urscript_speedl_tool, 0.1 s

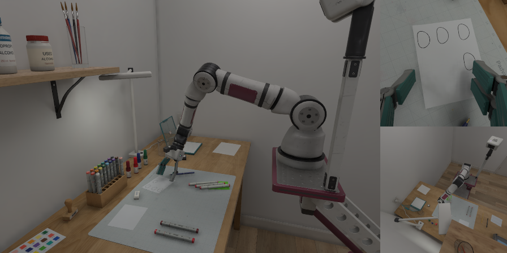R -123 591 1094, -37 87 -32, -74 -7 67, 77. Camera 1384, 0 29 96, 100 0 0

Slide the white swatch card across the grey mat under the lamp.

speedl(in_tool([0.071, -0.101, -0.185, 0.00, 0.00, 0.00]), a=5)
rq_move(23)
